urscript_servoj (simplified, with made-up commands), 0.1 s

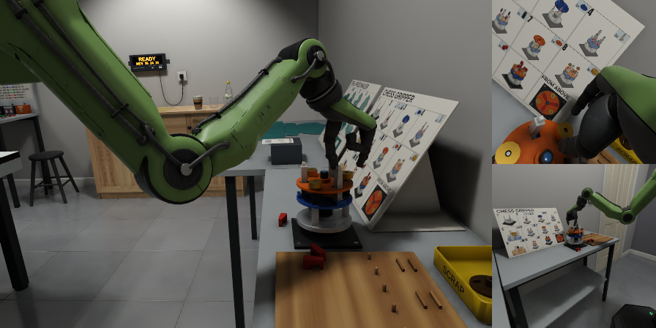R joints 25 12 98 -88 27, 599 -257 157, 4 8 -100, 89 -46 -1, 24, tips 15 20 125, 15 73 126, 7 44 66, -10 42 58. Torso joints 765. Base. Camera 52 -676 352, 56 78 -27, 80 -59 -5
servoj([0.4403, 0.2129, 1.7107, -1.5391, 0.4766])
rq_move(192)
set_thumb([0.015, 0.020, 0.125])
set_index([0.015, 0.073, 0.126])
set_middle([0.007, 0.044, 0.066])
set_ring([-0.010, 0.042, 0.058])
set_torso([0.765])
set_base([0.000, 0.000, 0.0000])

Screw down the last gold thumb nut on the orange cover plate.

servoj([0.4702, 0.2140, 1.7330, -1.6021, 0.4665])
rq_move(132)
set_thumb([0.015, 0.005, 0.125])
set_index([0.015, 0.088, 0.126])
set_middle([0.006, 0.044, 0.072])
set_ring([-0.010, 0.041, 0.064])
set_base([0.000, 0.000, -0.0002])
